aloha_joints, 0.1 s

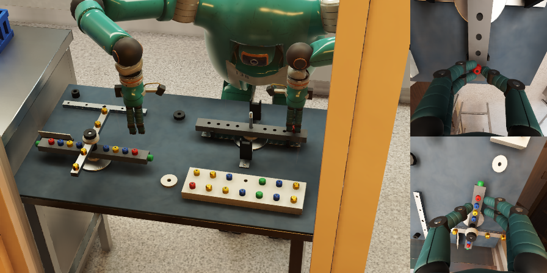R joints 128 78 -83 94 107 -94 32, 547 -265 152, 0 1 -100, 98 22 0, 19, tips 0 -19 146, 12 17 147, -12 17 147. L joints 132 73 -92 132 -77 76 -97, 391 142 71, 1 -1 -100, -100 2 -1, 6, tips 0 12 145, 12 -11 146, -12 -11 146. Torso joints 341. Base. Camera 1830 212 1303, -73 -17 -66, -19 98 -4
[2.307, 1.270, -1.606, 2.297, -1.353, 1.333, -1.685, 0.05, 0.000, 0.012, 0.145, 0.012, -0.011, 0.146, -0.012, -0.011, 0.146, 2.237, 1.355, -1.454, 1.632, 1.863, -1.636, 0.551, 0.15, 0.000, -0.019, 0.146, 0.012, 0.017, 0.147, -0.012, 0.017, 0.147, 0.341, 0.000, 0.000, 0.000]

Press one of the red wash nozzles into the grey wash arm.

[2.298, 1.267, -1.610, 2.297, -1.364, 1.327, -1.683, 0.00, 0.000, 0.003, 0.141, 0.012, -0.004, 0.144, -0.012, -0.004, 0.144, 2.237, 1.354, -1.454, 1.631, 1.863, -1.636, 0.550, 0.15, 0.000, -0.019, 0.146, 0.012, 0.018, 0.147, -0.012, 0.017, 0.147, 0.341, 0.000, 0.000, 0.000]
